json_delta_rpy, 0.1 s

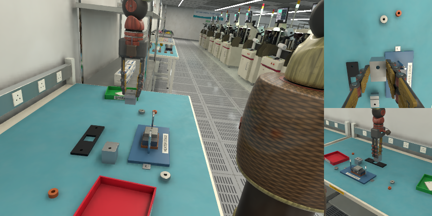R 601 119 1011, -1 0 -100, -93 -37 1, 39. Camera 228 767 1257, 33 -86 -38, -91 -39 11

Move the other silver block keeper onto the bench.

{"arm": {"position": {"x": 5.9, "y": 0.0, "z": -21.1}, "grip": 0.25}}
